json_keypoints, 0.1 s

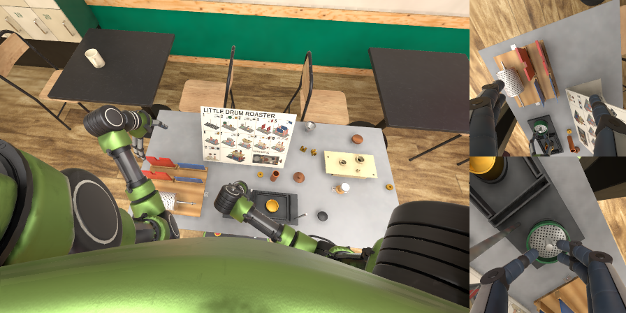R 273 18 75, -5 5 -100, -86 51 7, 28, tips 0 -23 145, 12 22 146, -12 22 146. L 424 356 285, 0 0 -100, 92 -40 0, 126, tips 0 75 145, 12 -74 147, -12 -74 147. Base. Camera 91 7 957, 40 4 -91, 10 -100 0
{"right": {"points": [278.6, 12.1, 194.3, 293.0, 5.7, 73.0, 252.0, 29.8, 76.2], "thumb": [0.0, -23.1, 145.2], "index": [11.5, 21.8, 146.4], "middle": [-11.5, 21.6, 146.5]}, "left": {"points": [423.5, 356.4, 404.5, 490.5, 326.6, 284.7, 356.6, 385.1, 284.3], "thumb": [0.0, 75.1, 145.5], "index": [11.5, -74.1, 146.5], "middle": [-11.5, -74.1, 146.5]}, "base": [0.0, 0.0, 0.000]}

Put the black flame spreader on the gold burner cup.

{"right": {"points": [277.9, 11.7, 260.3, 292.6, 4.8, 139.0, 250.8, 29.5, 142.3], "thumb": [0.0, -23.8, 145.1], "index": [11.5, 22.5, 146.4], "middle": [-11.5, 22.5, 146.4]}, "left": {"points": [423.3, 356.1, 404.6, 490.4, 326.5, 284.8, 356.5, 384.9, 284.5], "thumb": [0.0, 75.2, 145.4]}, "base": [-0.1, -0.1, 0.000]}
